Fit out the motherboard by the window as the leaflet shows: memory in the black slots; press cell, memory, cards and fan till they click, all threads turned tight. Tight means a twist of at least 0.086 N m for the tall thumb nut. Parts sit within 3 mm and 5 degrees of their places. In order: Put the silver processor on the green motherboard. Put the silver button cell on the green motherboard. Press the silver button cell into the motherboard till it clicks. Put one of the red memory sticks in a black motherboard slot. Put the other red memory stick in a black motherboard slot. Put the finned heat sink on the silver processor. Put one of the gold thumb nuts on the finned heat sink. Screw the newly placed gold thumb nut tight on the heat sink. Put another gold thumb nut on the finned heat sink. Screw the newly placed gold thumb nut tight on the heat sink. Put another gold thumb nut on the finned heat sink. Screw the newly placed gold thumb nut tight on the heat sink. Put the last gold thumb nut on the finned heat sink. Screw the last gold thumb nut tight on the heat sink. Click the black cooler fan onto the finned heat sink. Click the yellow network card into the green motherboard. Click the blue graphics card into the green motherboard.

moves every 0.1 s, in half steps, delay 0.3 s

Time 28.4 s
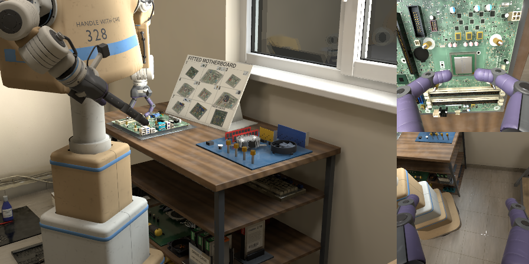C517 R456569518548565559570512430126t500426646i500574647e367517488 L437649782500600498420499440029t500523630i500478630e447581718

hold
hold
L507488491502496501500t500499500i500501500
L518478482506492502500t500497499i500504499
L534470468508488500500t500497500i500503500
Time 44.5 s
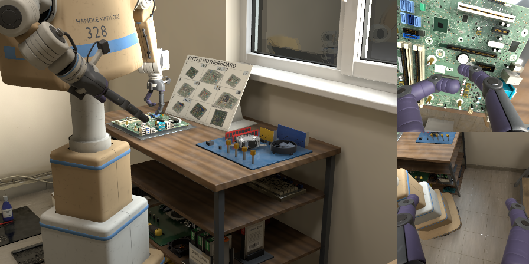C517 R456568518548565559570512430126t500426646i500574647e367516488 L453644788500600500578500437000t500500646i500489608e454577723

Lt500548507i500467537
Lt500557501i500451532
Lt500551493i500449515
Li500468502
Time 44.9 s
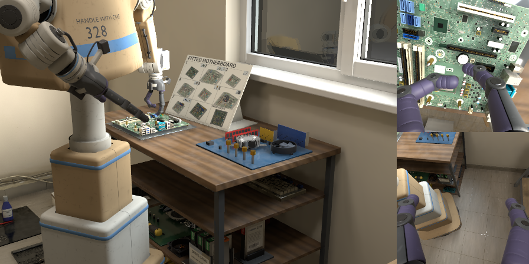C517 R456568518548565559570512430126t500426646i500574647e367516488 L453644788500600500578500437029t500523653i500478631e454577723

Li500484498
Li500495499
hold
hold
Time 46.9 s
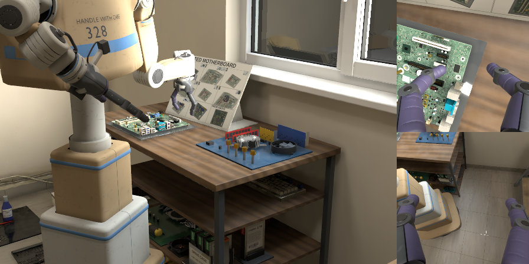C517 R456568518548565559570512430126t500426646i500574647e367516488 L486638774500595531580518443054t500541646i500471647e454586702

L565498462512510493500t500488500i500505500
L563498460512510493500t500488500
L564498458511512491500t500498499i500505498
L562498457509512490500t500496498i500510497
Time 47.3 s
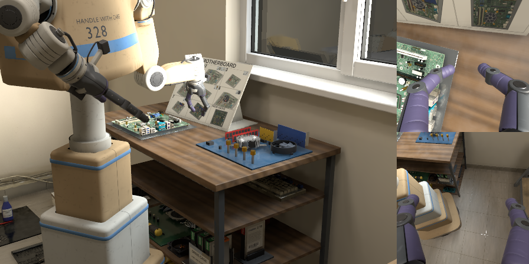C517 R456568518548565559570512430126t500426646i500574647e367516488 L500638765507591540577521440030t500527646i500481647e456587696

L562498457510512488500t500498500i500502500
L560500457510512488500t500494499i500504499
L561502455510512488500t500494499i500505498
L559502452508512488500t500501501i500497501
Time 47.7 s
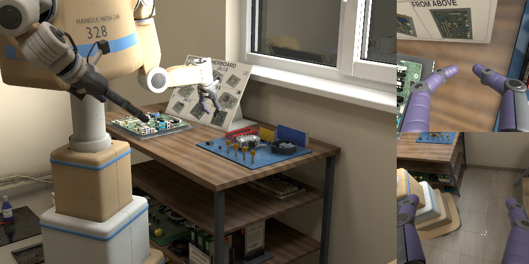C517 R456568518548565559570512430126t500426646i500574647e367515488 L514637756516587546573520435016t500521645i500488645e459587688

L557502452506514485500t500501501i500494502
L557504452507514483500t500501501e495500467
L553508453505512483500
L549512453503510482500
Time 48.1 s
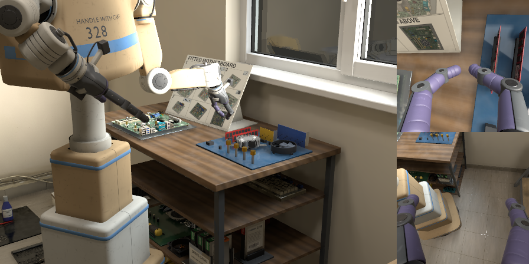C517 R456568518548565559570512430126t500426646i500574647e367515488 L528638746528583549569518430015t500518646i500486646e461587679

L544514456501510482500
L536516462501510484500
L525518472500508485500
L513520485
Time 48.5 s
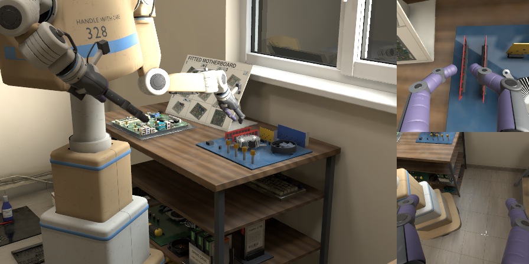C517 R456568518548565559570512430126t500426646i500574647e367515488 L539640736541577548565512425018t500518646i500484647e460586673

L504518495501502496500
L499510502
L497504503
hold
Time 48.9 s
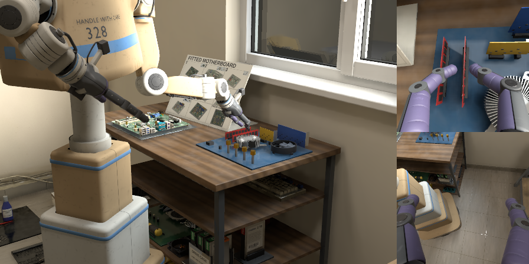C517 R456568518548565559570512430126t500426646i500574647e367515488 L543644731548574547563508423018t500518646i500484647e459586671

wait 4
L501498504
hold
hold
hold
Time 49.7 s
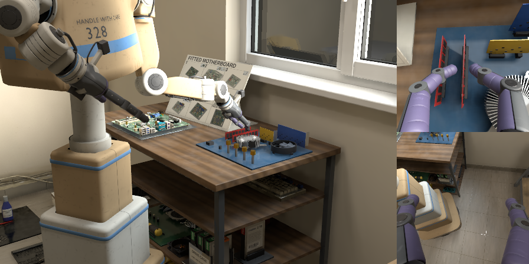C517 R456568518548565559570512430126t500426646i500574647e367515488 L542645732548574547563508423018t500518646i500484647e459586671

L499510504
L500520506
L502522509498502499500
L504520507
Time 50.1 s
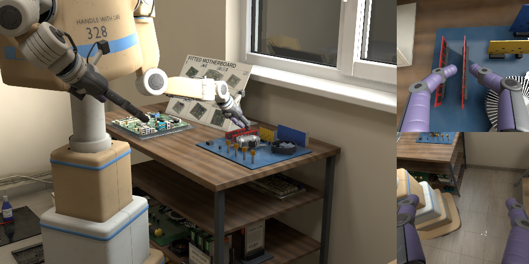C517 R456568518548565559570512430126t500426646i500574647e367515488 L543645732548574547563508423018t500518646i500484647e459586671

L502518507500500500500
L502516507
hold
hold
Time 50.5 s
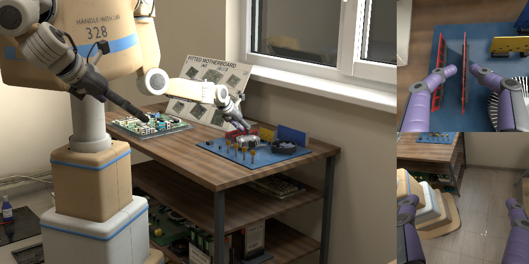C517 R456568518548565559570512430126t500426646i500574647e367515488 L543650733549574546563508422018t500518646i500484647e460587673

L499498502
hold
Lt500496500i500505500
hold
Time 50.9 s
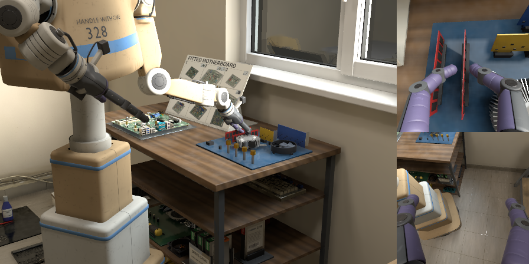C517 R456568518548565559570512430126t500426646i500574647e367515488 L544652733548574547563508423018t500518646i500484647e461587674

Lt500496500i500505500
Lt500496500i500505500
Lt500496500i500505500
Lt500496500i500505500
Lt500496500i500505500
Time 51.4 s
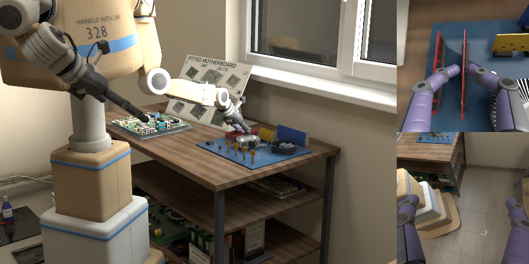C517 R456568518548565559570512430126t500426646i500574647e367515488 L544651733548574547563508423007t500513646i500489647e461587674

Lt500499500i500501499
Lt500489494i500518490
Lt500477487i500534477
Lt500470480i500542466
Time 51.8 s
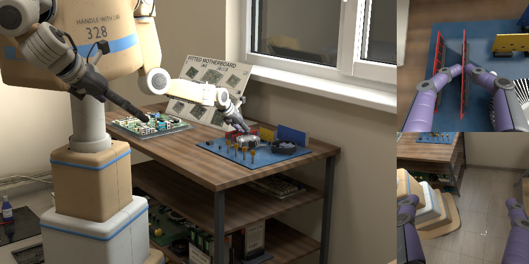C517 R456568518548565559570512430126t500426646i500574647e367515488 L544651733548574547563508423001t500510646i500492647e461587674

Li500541467
L499498502t500474483i500539471
L499492502t500479488i500532479
L499486502t500485492i500525485
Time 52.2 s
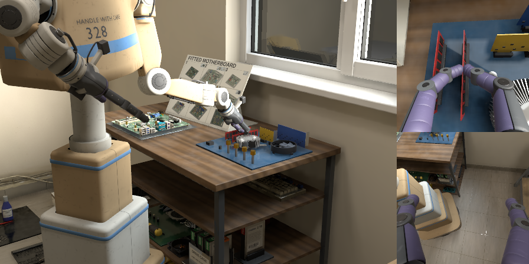C517 R456568518548565559570512430126t500426646i500574647e367515488 L544651733548574547563508423000t500507645i500495645e461587674

L499480502t500488494i500521489
L498478501
L499470502
L499468502
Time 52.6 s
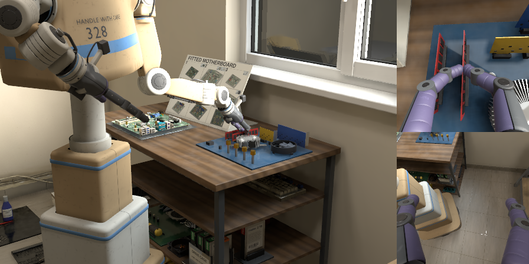C517 R456568518548565559570512430126t500426646i500574647e367515488 L544650733548574547563508423000t500507645i500494646e461587674

L499476502
hold
hold
hold
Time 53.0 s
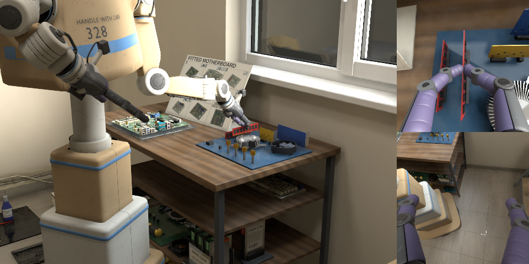C517 R456568518548565559570512430126t500426646i500574647e367515488 L544644733548574547563508423000t500508645i500494646e460586672

L490492512502502499500
L481484522506504500500
L465474534508508500500
L454470545511510499500
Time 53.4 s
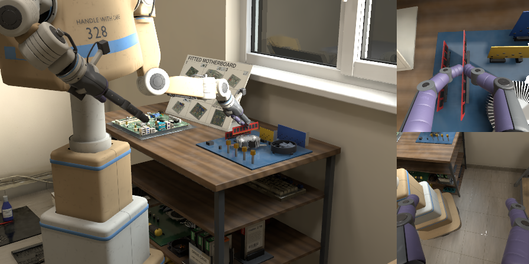C517 R456568518548565559570512430126t500426646i500574647e367515488 L543643734549573547563508422000t500508645i500494646e459587672

L439470555513510497500t500485493i500523487
L428472563515510498500t500486493i500522488e427502529
L419476566513510499500t500485492i500523487
L417482566510508501500t500487493i500521489
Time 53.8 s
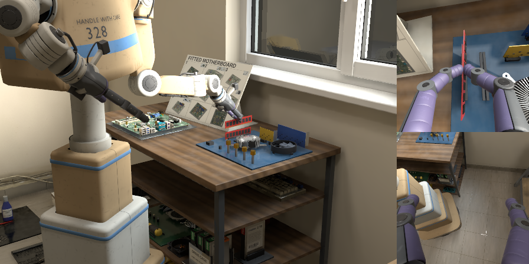C517 R456568518548565559570512430126t500426646i500574647e367515488 L534637743552570550558514420000t500508645i500494646e449588675

L413486565508506502500t500485492i500523487
L414490563506504502500t500486493i500522488
L410492562504504501500i500521489
L411494558501502502500
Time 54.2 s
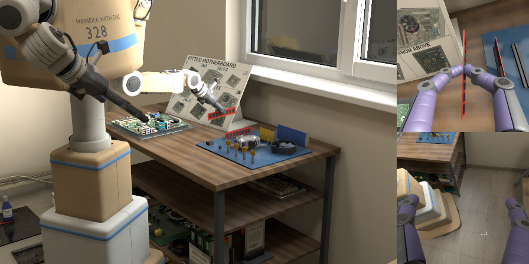C517 R456568518548565559570512430126t500426646i500574647e367516488 L517633756554566552553521418000t500508645i500494646e434587682

L409494557t500487493
L407496557499500502500
L406498554499500504500t500485492i500523487
L406498552499498504500t500487493i500521488
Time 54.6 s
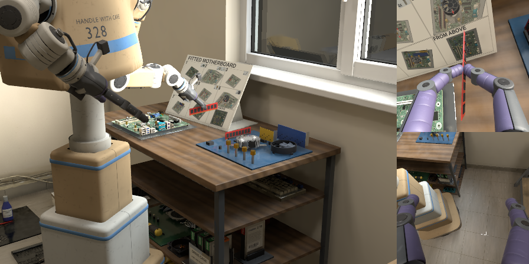C517 R456568518548565559570512430126t500426646i500574647e367516488 L498632768554566553552524418000t500508645i500494646e421583689

L404498552497496503500i500520489
L405498550495496503500
L403498548495496503500
L404500546495494503500
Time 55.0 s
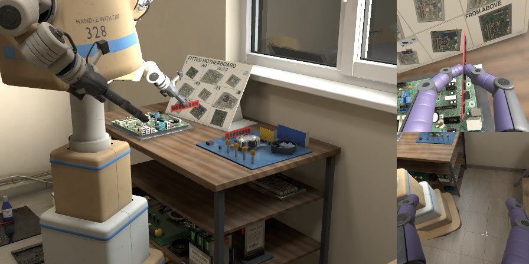C517 R456568518548565559570512430126t500426646i500574647e367516488 L478631779552567553552524418000t500508645i500495646e411577696

L403502543493494502500
L403504541493494502500
L402508539494492500500
L400514536492492498500
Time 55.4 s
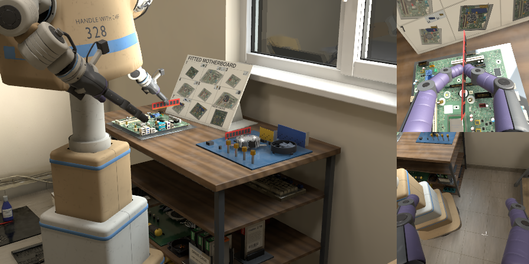C517 R456568518548565559570512430126t500426646i500574647e367516488 L458632789549570552555522419000t500508645i500495646e404570703

L402520530492490498500
L405526527492490498500
L417532520492490498500t500485492i500523487
L434536514492492498500
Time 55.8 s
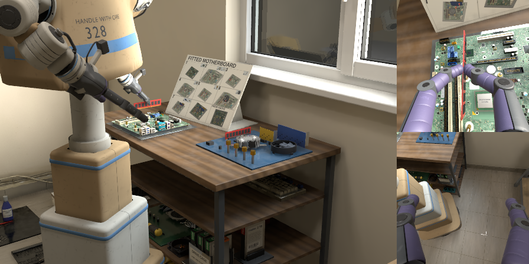C517 R456568518548565559570512430126t500426646i500574647e367516488 L437635796547572551560517422000t500508645i500495646e400564710

L460536508496494499500t500482490i500527483
L484532504t500479488i500531480
L496520501i500530481
Lt500486493i500521488
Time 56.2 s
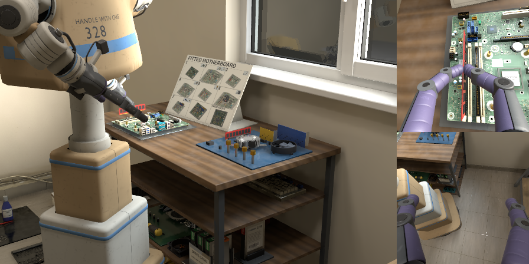C517 R455568518548565559570512430126t500426646i500574647e367516488 L423641799546573550564512424000t500508645i500495646e401560717

Lt500487493i500520489
hold
hold
hold
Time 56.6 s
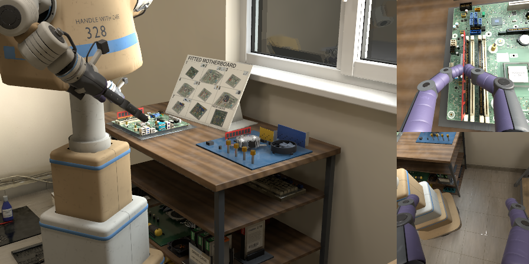C517 R456568518548565559570512430126t500426646i500574647e367516488 L422645799545573551564512425000t500508645i500495646e404561721

L504500501
hold
hold
L502498501
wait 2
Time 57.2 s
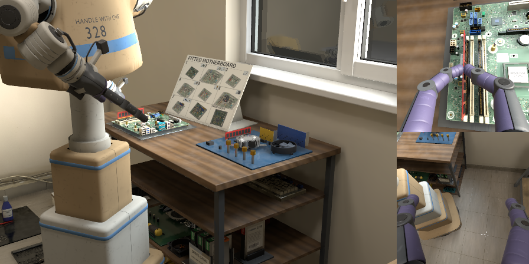C517 R456568518548565559570512430126t500426646i500574647e367516488 L422645799545573551564512425000t500508645i500495646e404561721

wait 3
L501506498499500498500
L501512498
L500512500
L500510500
hold
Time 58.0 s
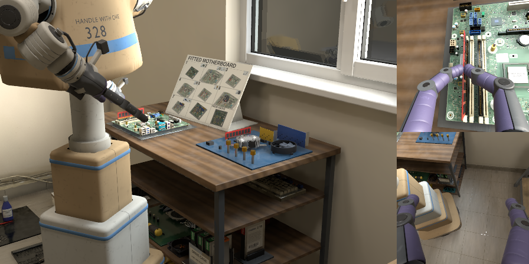C517 R456568518548565559570512430126t500426646i500574647e367516488 L422645799546573550565512425000t500508645i500495646e405561722

L499502502
Lt500483491i500524486
Lt500480489i500528482
Lt500477486i500532478
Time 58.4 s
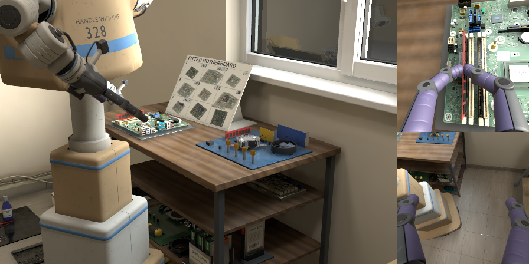C517 R456568518548565559570512430126t500426646i500574647e367516488 L422647799546573550565511425000t500508645i500495646e407561724

L499502502t500474484i500535474
Lt500472482i500539470
Lt500471481i500540468
L501502498
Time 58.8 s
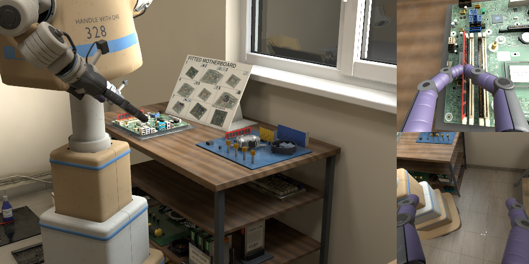C517 R456568518548565559570512430126t500426646i500574647e367516488 L422647799546573550565511424000t500508645i500495646e407561725

hold
L500504500
L500506500
hold
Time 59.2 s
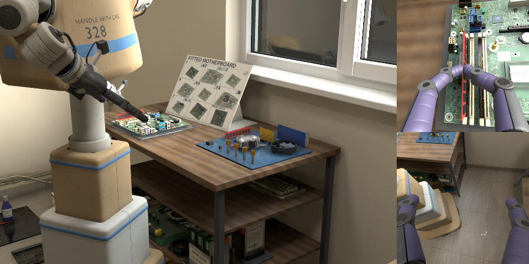C517 R456568518548565559570512430126t500426646i500574647e367516488 L422647799546573550565511424000t500507644i500495646e407561724

hold
L501498498
L500490500
L502484501
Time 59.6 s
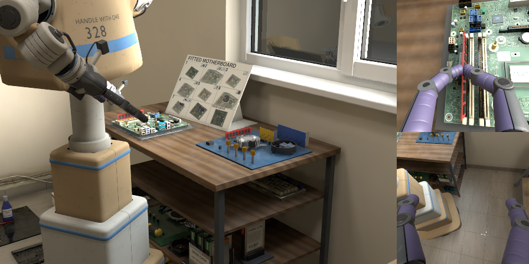C517 R456568518548565559570512430126t500426646i500574647e367516488 L422647799546573551565511425000t500507644i500495646e408561725

L502482501t500477486i500535475
L500486500t500482490i500528482
Lt500488494i500520489
hold
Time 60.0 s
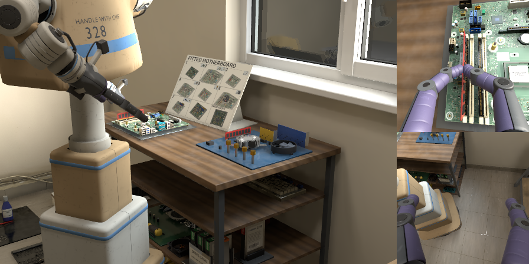C517 R456568519548565559570512430126t500426646i500574647e367516488 L422646799546573550565511425000t500507644i500495646e405561722

hold
hold
hold
hold
